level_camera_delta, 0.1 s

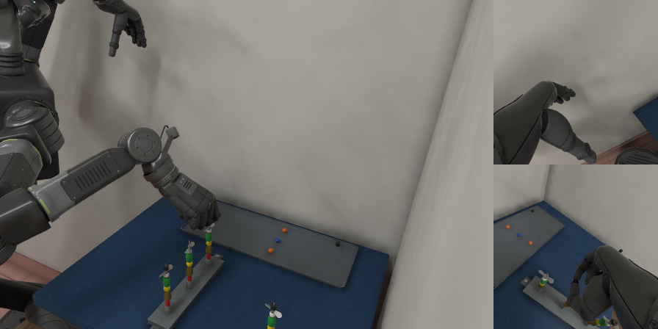R -73 522 721, 5 98 18, 95 0 -30, 0, tips 18 35 106, 19 56 108, 6 44 66, -10 41 60, -22 40 54. L -302 224 1084, -5 99 9, -44 6 -90, 96, tips 15 12 123, 21 -106 124, 4 -106 125, -13 -107 122, -28 -104 102. Base. Camera 693, 3 45 89, 100 -6 0

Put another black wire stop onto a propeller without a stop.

R483509471499506500499t501503498i501496498m500500500r500500500l500500500 L500500500 B500500500
